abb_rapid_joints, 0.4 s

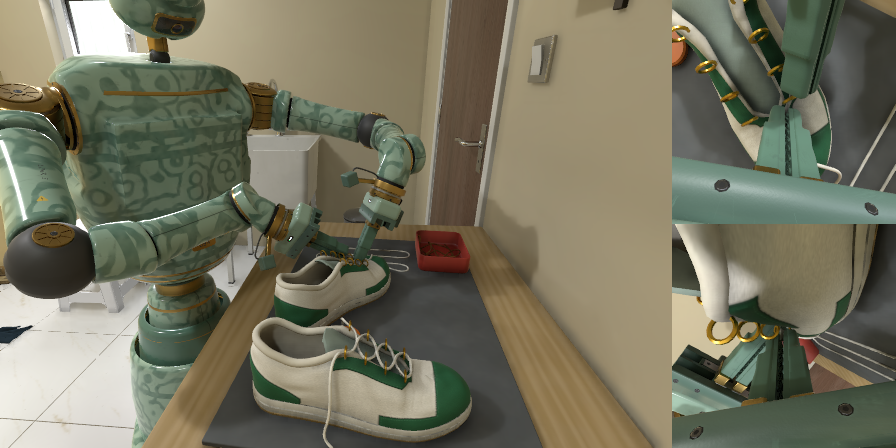R joints 74 17 -94 114 26 -67 25, 466 119 90, 59 64 -49, -64 1 -77, 2. L joints 85 42 -81 94 -107 93 -114, 497 143 82, -17 -39 -91, -72 67 -16, 2. Torso joints 266. Base. Camera 871 -385 406, -59 72 -37, 77 64 0
T_ROB_R: MoveAbsJ [74.0,16.7,-94.1,114.3,25.7,-66.8,25.4], vmax, fine, tool0;
T_ROB_R: g_MoveTo 2.4;
T_ROB_L: MoveAbsJ [85.3,42.3,-81.4,94.4,-106.9,92.8,-113.9], vmax, fine, tool0;
T_ROB_L: g_MoveTo 1.8;
Set_torso [265.8];
Set_base [0.0,0.0,0.0];

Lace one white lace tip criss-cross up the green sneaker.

T_ROB_R: MoveAbsJ [74.0,16.7,-94.1,114.4,25.8,-66.8,25.3], vmax, fine, tool0;
T_ROB_R: g_MoveTo 0.0;
T_ROB_L: MoveAbsJ [85.3,42.4,-81.4,94.6,-106.8,92.8,-113.9], vmax, fine, tool0;
T_ROB_L: g_MoveTo 8.6;
